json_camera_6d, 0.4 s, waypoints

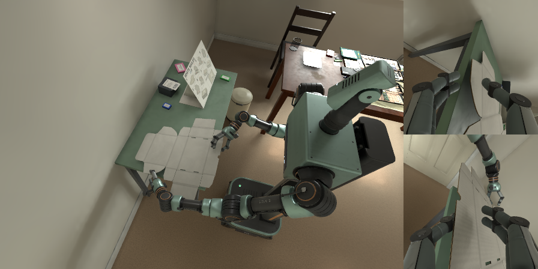R 89 80 1118, -62 78 -5, -65 -55 -52, 39, tips 0 -29 146, 12 27 147, -12 27 147. L -284 237 1098, -50 -35 80, -3 -91 -41, 39, tips 0 29 146, 12 -27 147, -12 -27 147. Base. Camera 1906, 5 -53 -84
{"right": {"position": [0.089, 0.080, 1.118], "rotation": [0.431, 0.295, -0.853, -0.651, -0.553, -0.520], "gripper": 0.039, "thumb": [0.000, -0.029, 0.146], "index": [0.012, 0.027, 0.147], "middle": [-0.012, 0.027, 0.147]}, "left": {"position": [-0.284, 0.237, 1.098], "rotation": [-0.868, 0.228, -0.442, -0.028, -0.910, -0.414], "gripper": 0.039, "thumb": [0.000, 0.029, 0.146], "index": [0.012, -0.027, 0.147], "middle": [-0.012, -0.027, 0.147]}, "base": [0.000, 0.000, 0.000]}

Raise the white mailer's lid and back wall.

{"right": {"position": [0.089, 0.083, 1.123], "rotation": [0.435, 0.290, -0.853, -0.650, -0.555, -0.520], "gripper": 0.040, "thumb": [0.000, -0.028, 0.145], "index": [0.012, 0.027, 0.147], "middle": [-0.012, 0.027, 0.147]}, "left": {"position": [-0.273, 0.203, 1.120], "rotation": [-0.868, 0.228, -0.442, -0.028, -0.910, -0.413], "gripper": 0.040, "thumb": [0.000, 0.029, 0.146], "index": [0.012, -0.028, 0.147], "middle": [-0.012, -0.028, 0.147]}, "base": [0.001, 0.000, 0.000]}
